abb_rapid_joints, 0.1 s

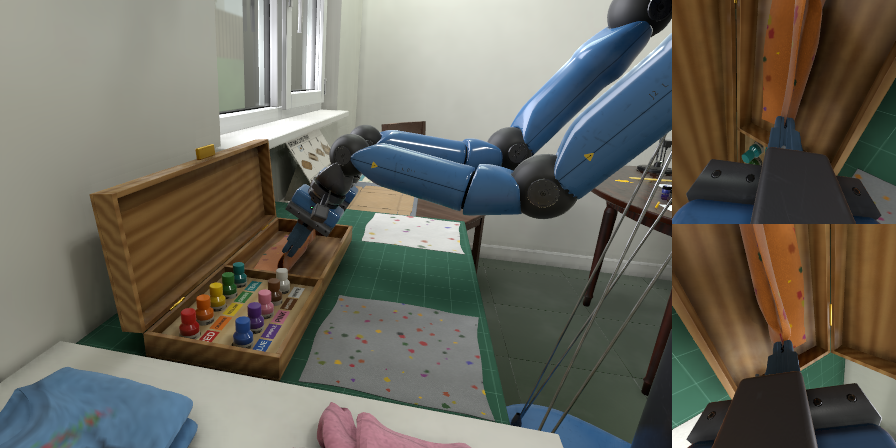R joints -16 32 66 -8 -69 -74, 712 -67 65, 50 0 -87, 87 1 50, 2. L joints -12 30 69 -6 -70 -77, 710 103 64, 49 0 -87, -87 -1 -49, 2. Torso joints 640. Base. Camera 458 857 391, 20 -92 -33, -97 -23 4
T_ROB_R: MoveAbsJ [-15.9,31.8,65.5,-8.2,-68.8,-73.7], vmax, fine, tool0;
T_ROB_R: g_MoveTo 2.2;
T_ROB_L: MoveAbsJ [-12.2,29.9,68.7,-6.5,-70.0,-76.8], vmax, fine, tool0;
T_ROB_L: g_MoveTo 2.2;
Set_torso [640.2];
Set_base [0.0,0.0,0.0];

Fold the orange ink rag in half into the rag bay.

T_ROB_R: MoveAbsJ [-16.2,29.6,66.8,-8.5,-67.8,-73.2], vmax, fine, tool0;
T_ROB_R: g_MoveTo 1.4;
T_ROB_L: MoveAbsJ [-12.5,27.5,70.2,-6.7,-69.1,-76.4], vmax, fine, tool0;
T_ROB_L: g_MoveTo 0.0;
Set_base [0.2,0.2,0.0];
